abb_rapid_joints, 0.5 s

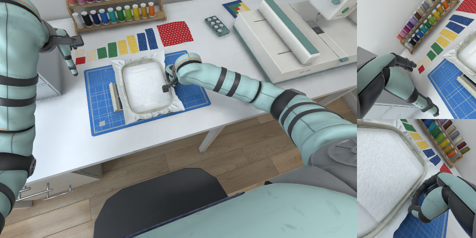R joints 42 41 -44 104 47 -85 77, 532 -150 15, 0 0 -100, 99 11 0, 0, tips 15 35 90, 17 44 91, 5 37 53. L joints 52 19 -15 107 65 -135 83, 563 131 188, 0 0 -100, -100 0 0, 81, tips 13 10 103, 18 -89 104, 3 -89 105. Torso joints 208. Camera 145 -23 556, 38 -18 -91, -31 -95 5
T_ROB_R: MoveAbsJ [42.0,40.7,-44.4,104.3,47.1,-85.2,76.5], vmax, fine, tool0;
T_ROB_R: g_MoveTo 0.0;
T_ROB_R: Set_thumb [15.1,34.8,90.2];
T_ROB_R: Set_index [16.6,44.1,91.1];
T_ROB_R: Set_middle [5.3,37.2,53.2];
T_ROB_L: MoveAbsJ [51.9,19.0,-15.0,106.7,65.2,-135.3,82.7], vmax, fine, tool0;
T_ROB_L: g_MoveTo 80.6;
T_ROB_L: Set_thumb [12.7,10.3,103.3];
T_ROB_L: Set_index [17.8,-89.0,104.3];
T_ROB_L: Set_middle [3.4,-89.5,105.3];
Set_torso [207.5];

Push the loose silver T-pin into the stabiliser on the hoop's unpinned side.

T_ROB_R: MoveAbsJ [42.5,40.6,-44.5,102.9,47.8,-83.9,75.1], vmax, fine, tool0;
T_ROB_R: Set_thumb [15.7,40.2,87.0];
T_ROB_R: Set_index [16.6,40.3,89.0];
T_ROB_R: Set_middle [5.3,37.2,53.1];
